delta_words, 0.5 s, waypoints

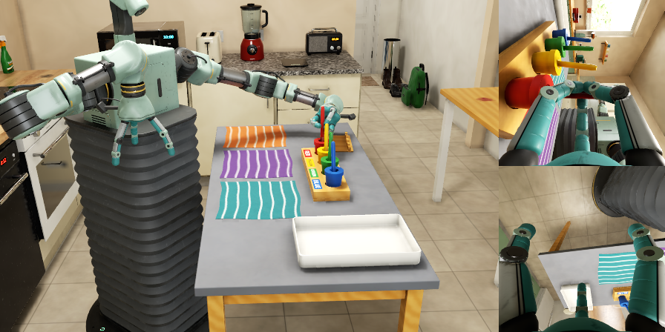R -298 487 1214, 0 100 0, 61 0 80, 142, tips 0 -82 147, 71 41 147, -71 41 147. L 250 602 1684, -25 0 -97, 48 -87 -12, 7, tips 0 10 144, 6 -1 144, -16 -8 147. Base. Camera 739, -1 41 91, 100 3 0

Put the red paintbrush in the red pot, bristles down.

R right 0 L right 0 open 13t500508501i508495501m494496501 B500500500
